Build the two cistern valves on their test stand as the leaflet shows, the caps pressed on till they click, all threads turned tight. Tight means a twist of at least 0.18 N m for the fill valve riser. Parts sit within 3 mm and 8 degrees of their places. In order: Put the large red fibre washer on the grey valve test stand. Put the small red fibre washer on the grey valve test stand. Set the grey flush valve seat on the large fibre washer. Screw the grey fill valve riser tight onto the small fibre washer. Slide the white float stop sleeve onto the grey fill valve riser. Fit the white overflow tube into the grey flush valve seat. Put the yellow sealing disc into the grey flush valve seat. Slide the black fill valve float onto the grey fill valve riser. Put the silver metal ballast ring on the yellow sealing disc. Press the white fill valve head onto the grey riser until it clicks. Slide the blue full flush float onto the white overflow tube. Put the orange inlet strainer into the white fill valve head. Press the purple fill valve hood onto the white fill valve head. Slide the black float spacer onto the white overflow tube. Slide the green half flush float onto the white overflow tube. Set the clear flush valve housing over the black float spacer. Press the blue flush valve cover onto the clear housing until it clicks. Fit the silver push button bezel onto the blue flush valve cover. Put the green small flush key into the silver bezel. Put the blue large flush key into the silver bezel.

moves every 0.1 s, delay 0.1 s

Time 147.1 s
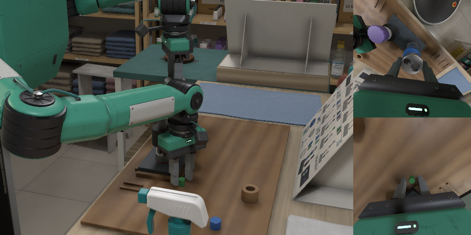C523 R504648505500600500420500440032e438581441 L499602552501600500475500597055e505542645

hold
hold
R499499501499500499468 L499501501500500500517
L499500501
R499499500500500500500
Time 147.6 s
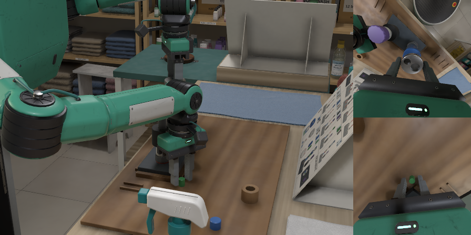C523 R504648506501600499420500440020e438581441 L499602552500600500475500597069e505542645

hold
R499497500 L499497501
R499489501 L499490500
R499477501e502488499 L499482501
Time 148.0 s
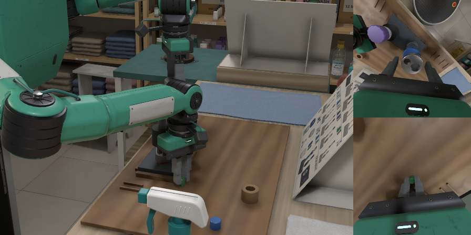C523 R504647505500600499420500440015e438581441 L500601552500600500475500597072e505542645

R499459501500498500500e503479498 L498476507
R499445504500495500500e505472499 L497474516
R498441512500485500500 L495478534
R497446519500474501500 L494484550
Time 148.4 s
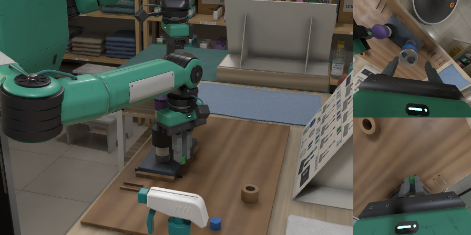C523 R504629506501600500423501436015e439572439 L499592556501600500476500597072e504538648

R496457523500468501500 L494493560
R497466524500466500500 L494498562e481505559
R496473523500466500500 L493503561
R496476522500466500500 L492507559
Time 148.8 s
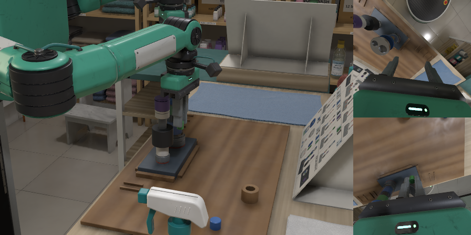C523 R503612516500600500460500408015e443563443 L497589581501600499475501597072e498539671

R496478523500466500500 L493513553
R496479523500466500500 L494516545
R496480522500466500500 L496516530
R496481522500465500500 L497514515
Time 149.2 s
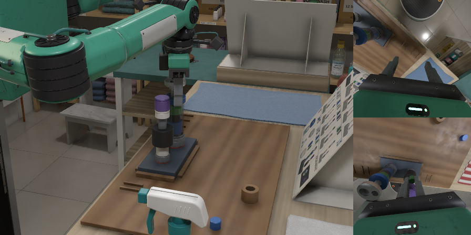C523 R501603525500600500509500400015e448559448 L494595602501600499475501597072e486545693

R497482522500465500500
R496483522500466500500 L499502500
R496483522500466500500 L499499499
R495483522500466500500
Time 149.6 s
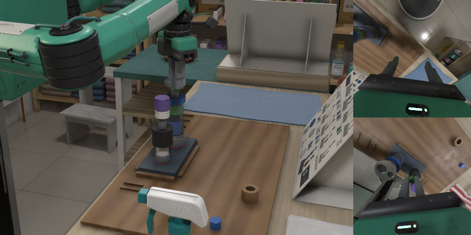C523 R500596535500600500556500417015e454555455 L494598604501600500475500597072e484547697

R495484523500465500500
R496486523501466500500
R496491520501468500500
R496498517500472500500
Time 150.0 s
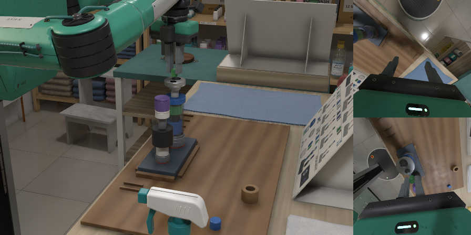C523 R499590545500600500589500454015e458552462 L494598604501600500475500597072e484547697

R497507511500483500500
R498513504500493500500
R498511500 L498499499
hold
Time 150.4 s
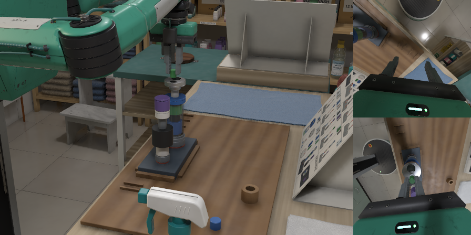C523 R499593549500600500597500475015e460554466 L494598604501600500475500597072e484547697

R499499499
hold
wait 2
R498499498
L498499498
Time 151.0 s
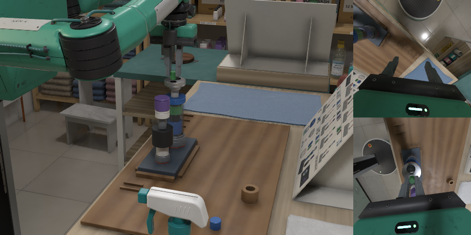C523 R499594549500600500597500475015e460555466 L494598604501600500475500597072e484547697

hold
R499499499
hold
hold
hold
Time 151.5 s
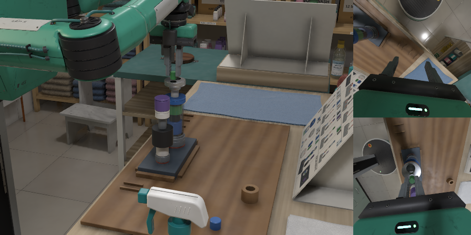C523 R499594549500600500597500475015e460555466 L494598604501600500475500597072e484547696

R498500499
R498502499
R499504499 L499499499
R499505499
R499505499
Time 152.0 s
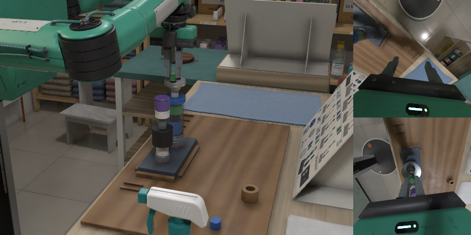C523 R499595549500600500597500475015e460555465 L494598604501600500475500597072e484547696

R498505500
R498504500
R498503499
hold
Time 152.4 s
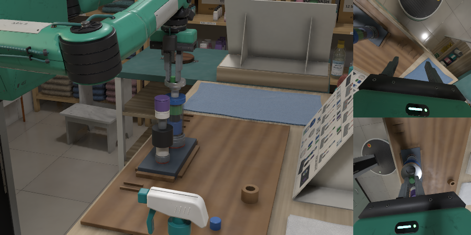C523 R499597549500600500597500475015e460556465 L494598604501600500475500597072e484547696

R499500499
hold
hold
R498499499500500500525
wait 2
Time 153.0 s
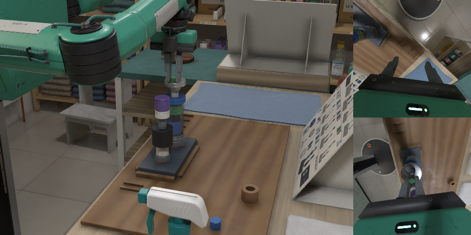C523 R499598549500600500597500475021e460557465 L494598604501600500475500597072e484547696

hold
R499495499
R499488498
R501485489500501500500
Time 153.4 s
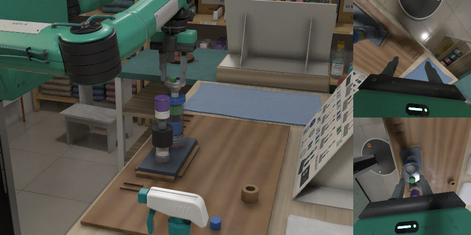C523 R499597548500600500597500475040e460556465 L494598604501600500475500597072e484547696

R505490473500502500500
R510500457500503499500
R512510446500504499500
R513519442500504500500
